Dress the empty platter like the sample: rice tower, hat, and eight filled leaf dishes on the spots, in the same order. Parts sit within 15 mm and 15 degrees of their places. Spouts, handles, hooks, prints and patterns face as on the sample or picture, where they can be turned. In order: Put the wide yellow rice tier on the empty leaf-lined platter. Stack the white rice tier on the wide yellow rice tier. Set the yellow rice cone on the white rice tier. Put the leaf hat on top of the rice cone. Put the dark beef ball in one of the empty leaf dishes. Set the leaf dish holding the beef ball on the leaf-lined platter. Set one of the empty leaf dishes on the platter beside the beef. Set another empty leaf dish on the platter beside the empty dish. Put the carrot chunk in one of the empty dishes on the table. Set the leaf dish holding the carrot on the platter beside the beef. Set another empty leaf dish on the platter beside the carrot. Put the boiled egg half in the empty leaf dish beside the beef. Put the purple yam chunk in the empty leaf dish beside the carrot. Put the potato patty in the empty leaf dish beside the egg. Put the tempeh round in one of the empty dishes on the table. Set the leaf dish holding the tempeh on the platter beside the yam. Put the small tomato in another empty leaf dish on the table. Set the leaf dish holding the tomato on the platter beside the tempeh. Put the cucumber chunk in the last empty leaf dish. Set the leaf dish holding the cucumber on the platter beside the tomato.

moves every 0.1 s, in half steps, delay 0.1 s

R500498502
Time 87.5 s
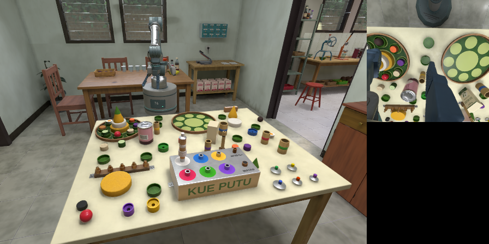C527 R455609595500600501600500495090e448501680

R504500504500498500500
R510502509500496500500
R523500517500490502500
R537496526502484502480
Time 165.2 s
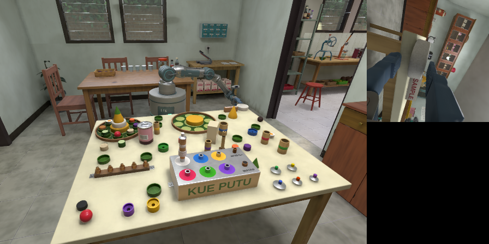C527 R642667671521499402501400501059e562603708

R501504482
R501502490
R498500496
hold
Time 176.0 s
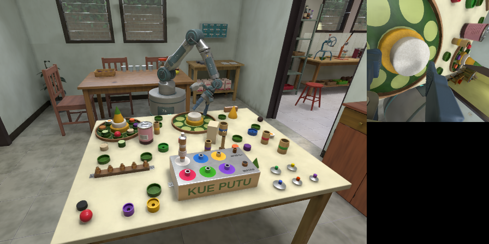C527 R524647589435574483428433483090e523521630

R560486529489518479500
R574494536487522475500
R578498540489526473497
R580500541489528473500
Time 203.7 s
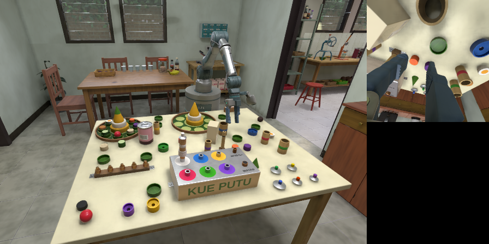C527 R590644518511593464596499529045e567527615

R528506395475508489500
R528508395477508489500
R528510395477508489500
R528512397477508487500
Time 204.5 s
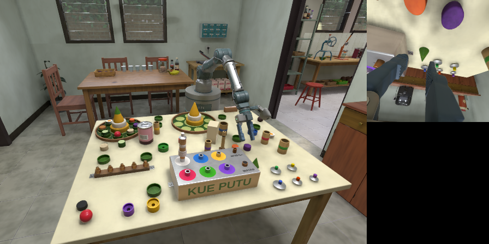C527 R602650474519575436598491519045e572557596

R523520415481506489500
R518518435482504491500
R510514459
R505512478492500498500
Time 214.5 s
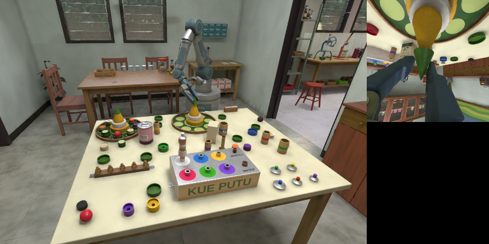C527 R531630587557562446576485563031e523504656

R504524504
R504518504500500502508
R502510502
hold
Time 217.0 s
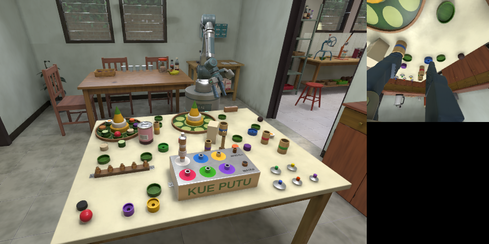C527 R587622592539585465585481549057e555495675

R603536514518506509500
R601538512518504507500
R600540510516504507500
R598540510516506509500
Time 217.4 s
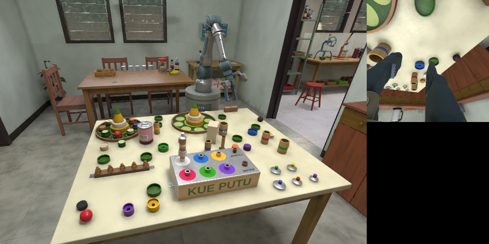C527 R608630594531591474589482543057e564498664

R597542512516506509500
R601544512516506509500
R601546512516506509500
R601548512515508511500
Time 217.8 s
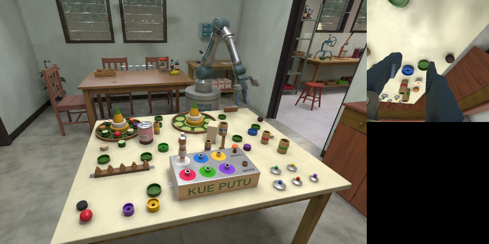C527 R626638596524595482591484538057e575502656

R599550514515508511500
R597550512515506511500
R596550511516506509500
R594550511516508509500
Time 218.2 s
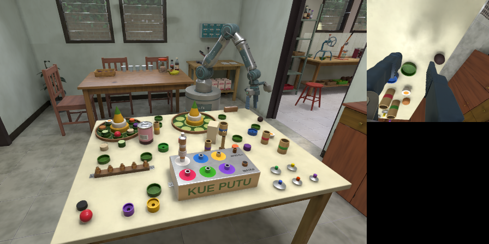C527 R648649598514599491594489531057e593512648

R584550511514506509500
R570546508510504507500
R546536507506502504500
R522524505504502500500
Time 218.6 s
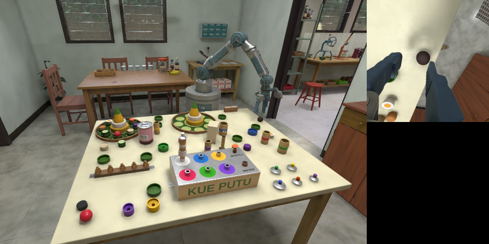C527 R665659600507600500596493526057e609525642

R506510502
hold
hold
hold
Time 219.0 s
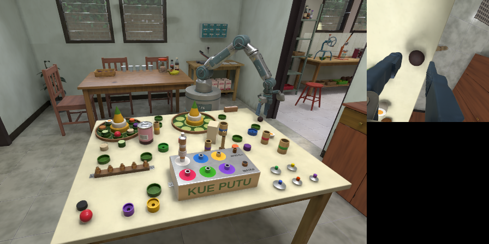C527 R669663600507600502597493525057e612529640

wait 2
R496496502
hold
R496496502
hold
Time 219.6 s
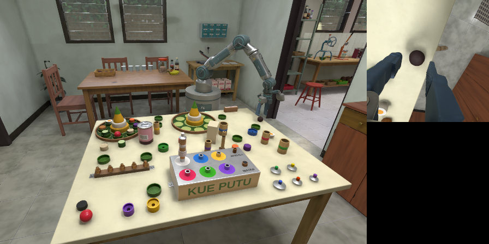C527 R668663600507600502597493525057e612529640

hold
R496508502500500502500
R494522504
R494536504500500502500
R496542502
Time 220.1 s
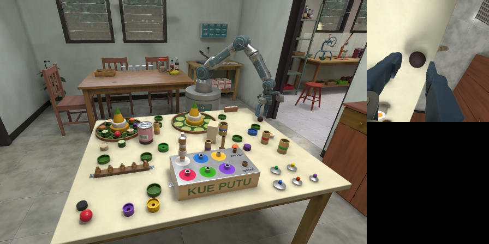C527 R668666600506600502597494525057e613530639

R494536502
R490522501
R492508502
hold
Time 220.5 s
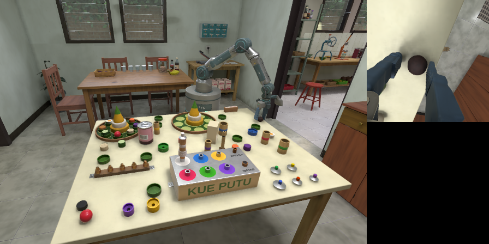C527 R667673600505600502597495525057e615534637

hold
R498498502500500500483
hold
hold
hold
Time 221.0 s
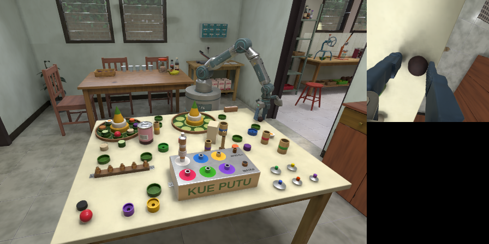C527 R666673600505600502597495525053e615535637

hold
hold
R498488500
R494476496
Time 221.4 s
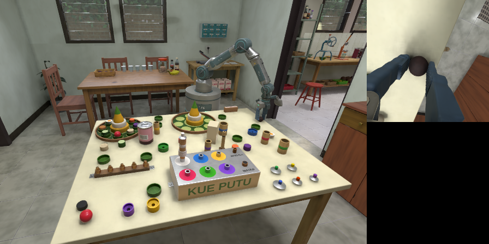C527 R666673600505600502597495525041e615534637

R485462481
R474454466
R461456444500502500500
R450462427
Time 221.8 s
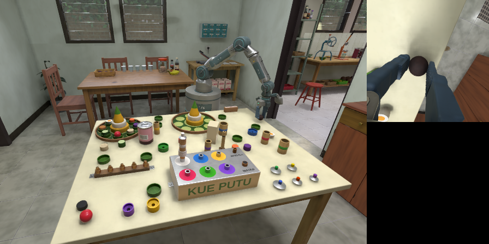C527 R664667596505600502597494525041e611531637

R445474417
R445484419
R448492427
R457498441
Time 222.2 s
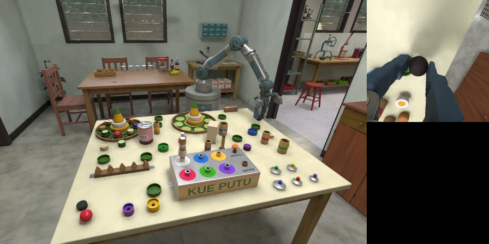C527 R654662580506600502597494524041e604530630

R470504460
R483508479
R492504492
hold
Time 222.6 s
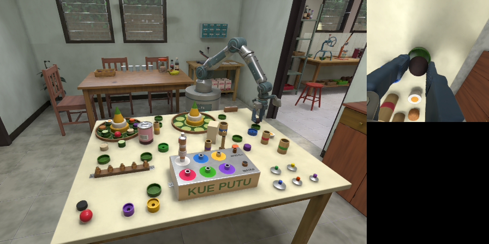C527 R647663570505600502597494524041e601533625

hold
hold
R498508506
R498518508
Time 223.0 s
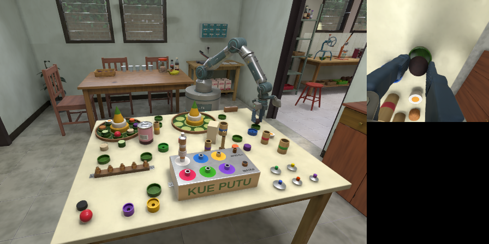C527 R647664570505600502597494524041e601533624

R498528508
R500528504
R500526502
R498518502500500500505
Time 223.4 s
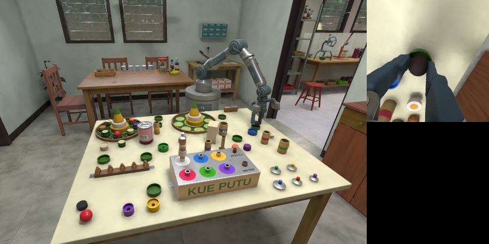C527 R647669571505600502597495524041e602536623

R498508502
hold
R498498502
hold
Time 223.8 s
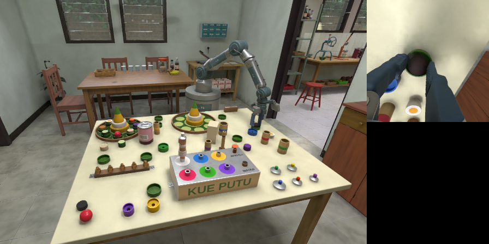C527 R647672571505600502597495524047e603538622

hold
R500488504
R500476504
R502464504504500500500
R504458506510500501535
R508460506520500501500
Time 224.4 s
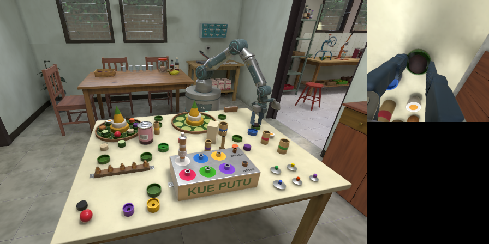C527 R647668571505600503597494524047e602536623

R509466511526500501500
R509476511528500502500
R509482511524500501500
R506496508518500501500
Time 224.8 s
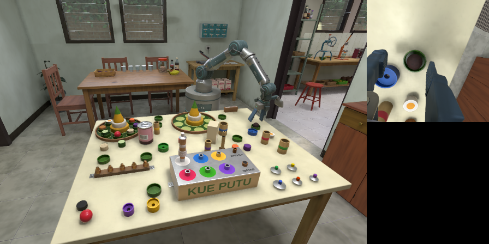C527 R650661572504598519597492523082e602538621

R502504506510500501500
hold
R500500504
hold
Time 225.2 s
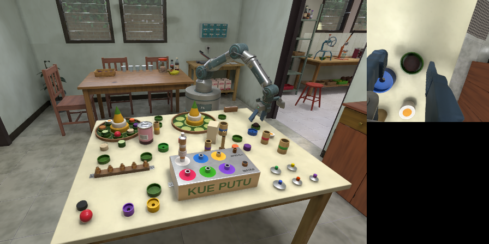C527 R651662573503596527597491522082e603542618

hold
R498506502502500500500
R498516502
R498534500
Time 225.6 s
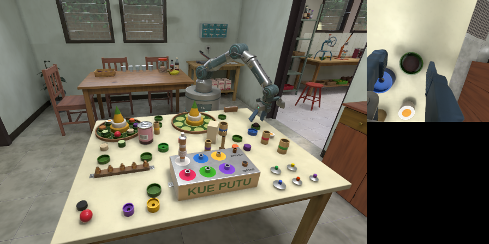C527 R651663574503596528597490522082e603544617

R498544500500500498500
R496544502
R496536504
R494524502
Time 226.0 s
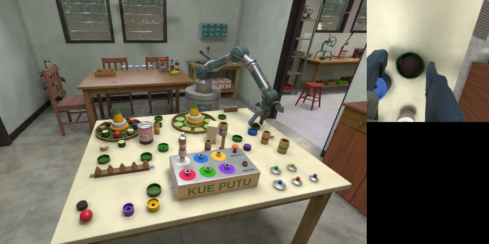C527 R651671573503596529597490522082e604548615

R494516502
R494506500
hold
hold
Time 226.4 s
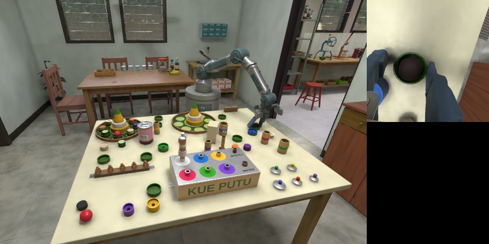C527 R650675573504596529597490522082e605550614

R498496502500500500483
hold
R498498502
hold
hold
